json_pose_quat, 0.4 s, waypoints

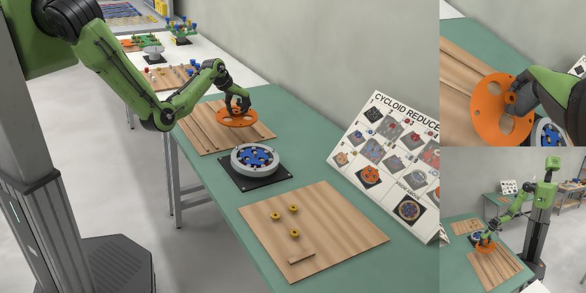R 569 -349 954, 0 -2 -100, 83 -56 1, 28, tips 17 26 124, 23 69 125, 6 68 125, -10 43 56. Base. Camera -428 -923 1570, 69 45 -56, 56 -83 2
{"arm": {"position": [0.569, -0.349, 0.954], "rotation": [0.007, 0.882, 0.472, -0.004], "gripper": 0.028, "thumb": [0.017, 0.026, 0.124], "index": [0.023, 0.069, 0.125], "middle": [0.006, 0.068, 0.125], "ring": [-0.010, 0.043, 0.056]}, "base": [0.000, 0.000, 0.000]}

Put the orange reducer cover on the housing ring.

{"arm": {"position": [0.568, -0.348, 0.956], "rotation": [0.007, 0.882, 0.472, -0.003], "gripper": 0.013, "thumb": [0.018, 0.046, 0.118], "index": [0.022, 0.058, 0.122], "middle": [0.006, 0.059, 0.122]}, "base": [0.000, 0.000, -0.214]}
